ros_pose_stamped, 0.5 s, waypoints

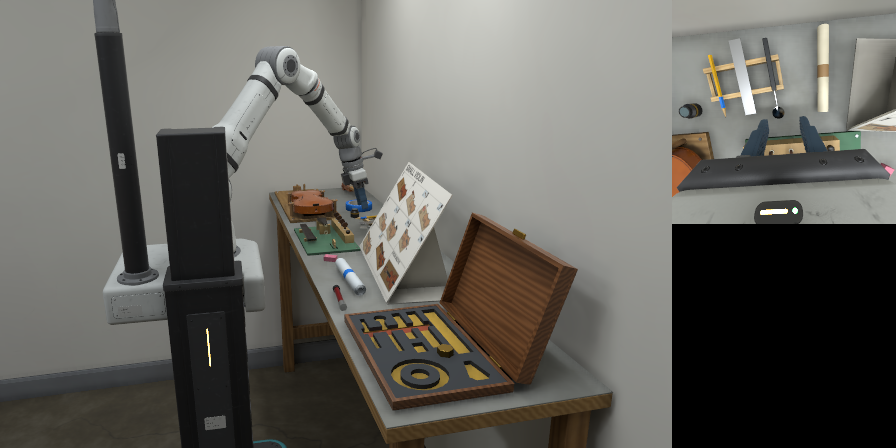R 431 -489 106, 1 -23 -97, -100 -4 0, 44. Base. Camera -1338 -74 582, 94 -17 -29, -19 -98 -1
pose: {position: {x: 0.4309, y: -0.4893, z: 0.1058}, orientation: {x: 0.715, y: -0.689, z: 0.083, w: 0.080}}
gripper: {position: 0.0440}
base: {forward: 0.0000, left: 0.0000, turn_left: 0.000}

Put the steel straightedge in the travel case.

pose: {position: {x: 0.5182, y: -0.6078, z: 0.0891}, orientation: {x: 0.742, y: -0.658, z: 0.097, w: 0.082}}
